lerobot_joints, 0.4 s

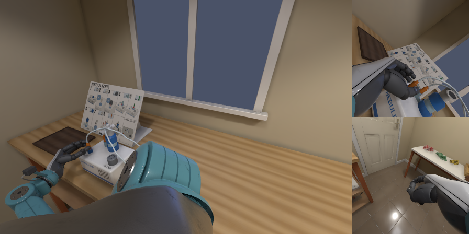R joints 57 110 -60 121 -83 41 -144, 384 -437 142, -2 37 -93, 96 -26 -12, 0, tips 33 78 94, 28 110 121, 5 40 64. L joints -27 -2 138 69 116 -71 8, -248 607 120, 83 55 12, 55 -83 3, 25, tips 15 -27 124, 25 -66 126, 7 -68 125. Torso joints 312. Base. Head 85 28. Camera 75 91 516, 8 88 -47, 100 -9 0
{"right_j1.pos": 57.4, "right_j2.pos": 109.6, "right_j3.pos": -60.4, "right_j4.pos": 120.5, "right_j5.pos": -82.6, "right_j6.pos": 41.4, "right_j7.pos": -143.8, "right_grip.pos": 0, "right_thumb_x.pos": 32.8, "right_thumb_y.pos": 77.9, "right_thumb_z.pos": 94.0, "right_index_x.pos": 28.5, "right_index_y.pos": 109.6, "right_index_z.pos": 120.9, "right_middle_x.pos": 5.0, "right_middle_y.pos": 39.8, "right_middle_z.pos": 63.8, "left_j1.pos": -26.6, "left_j2.pos": -1.6, "left_j3.pos": 138.3, "left_j4.pos": 68.9, "left_j5.pos": 116.1, "left_j6.pos": -71.3, "left_j7.pos": 8.4, "left_grip.pos": 26, "left_thumb_x.pos": 15.4, "left_thumb_y.pos": -27.1, "left_thumb_z.pos": 124.4, "left_index_x.pos": 25.1, "left_index_y.pos": -66.5, "left_index_z.pos": 126.1, "left_middle_x.pos": 6.5, "left_middle_y.pos": -67.6, "left_middle_z.pos": 125.0, "t1.pos": 312.2, "forward.pos": 0.0, "left.pos": 0.0, "turn_left.pos": 0.0, "pan.pos": 84.9, "tilt.pos": 28.1}

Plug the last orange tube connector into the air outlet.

{"right_j1.pos": 57.4, "right_j2.pos": 109.6, "right_j3.pos": -60.5, "right_j4.pos": 120.5, "right_j5.pos": -82.6, "right_j6.pos": 41.3, "right_j7.pos": -143.8, "right_grip.pos": 0, "right_thumb_x.pos": 32.8, "right_thumb_y.pos": 77.8, "right_thumb_z.pos": 94.0, "right_index_x.pos": 28.3, "right_index_y.pos": 110.2, "right_index_z.pos": 121.0, "right_middle_x.pos": 5.0, "right_middle_y.pos": 39.8, "right_middle_z.pos": 63.7, "left_j1.pos": -30.3, "left_j2.pos": -1.7, "left_j3.pos": 140.0, "left_j4.pos": 62.8, "left_j5.pos": 118.2, "left_j6.pos": -75.1, "left_j7.pos": 6.7, "left_grip.pos": 32, "left_thumb_x.pos": 15.4, "left_thumb_y.pos": -24.0, "left_thumb_z.pos": 124.4, "left_index_x.pos": 24.1, "left_index_y.pos": -69.5, "left_index_z.pos": 125.1, "left_middle_x.pos": 6.4, "left_middle_y.pos": -69.9, "left_middle_z.pos": 125.0, "t1.pos": 312.3, "forward.pos": -0.2, "left.pos": 0.1, "turn_left.pos": 0.0, "pan.pos": 84.9, "tilt.pos": 28.1}
